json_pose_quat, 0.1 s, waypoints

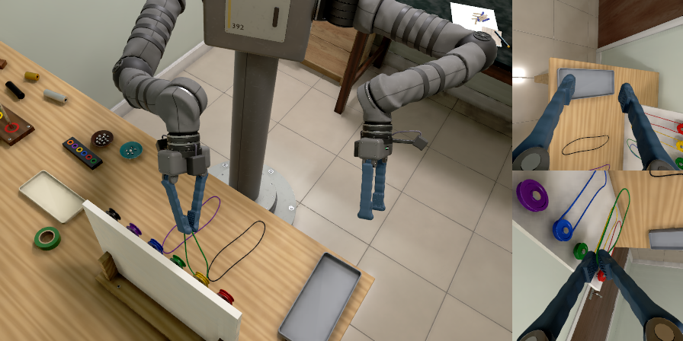R 766 -12 303, 62 19 -76, -70 58 -42, 0. L 607 371 270, 65 17 -74, 72 -46 52, 70. Camera 1189 148 1093, -60 -5 -80, -18 98 8
{"right": {"position": [0.766, -0.012, 0.303], "rotation": [0.337, -0.451, 0.823, -0.070], "gripper": 0.000}, "left": {"position": [0.607, 0.371, 0.270], "rotation": [0.113, 0.785, 0.506, 0.340], "gripper": 0.070}}

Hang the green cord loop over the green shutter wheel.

{"right": {"position": [0.791, 0.001, 0.309], "rotation": [0.344, -0.450, 0.821, -0.073]}, "left": {"rotation": [0.114, 0.785, 0.505, 0.340]}}
